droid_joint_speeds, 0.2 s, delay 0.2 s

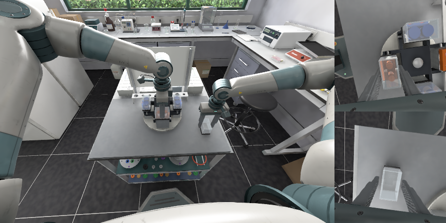R joints 105 54 -123 126 -96 68 78, 476 -291 55, 0 0 -100, 12 99 0, 64. L joints 110 8 -111 105 -77 70 -4, 528 -40 154, 5 3 -100, 100 -9 5, 45. Torso joints 728. Base. Camera 133 -13 601, 66 -9 -75, -14 -99 0

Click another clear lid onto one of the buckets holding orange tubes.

[0.00, 0.00, 0.00, 0.00, 0.00, 0.00, 0.00, 0.50, -0.03, 0.01, 0.00, -0.01, 0.01, -0.01, -0.01, 0.73, 0.000, 0.000, 0.000, 0.00]
